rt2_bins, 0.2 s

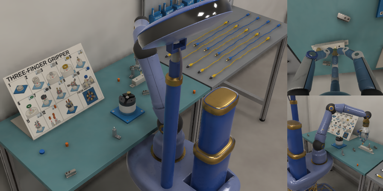R 443 -225 106, 1 -1 -100, 65 76 0, 14, tips 0 -15 147, 12 7 146, -14 8 146. Base. Camera -679 967 1170, 54 -58 -61, -73 -68 1

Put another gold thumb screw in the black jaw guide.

0 105 162 140 128 130 195 254 128 129 127 127 127 127 130 128 127 128 128 128
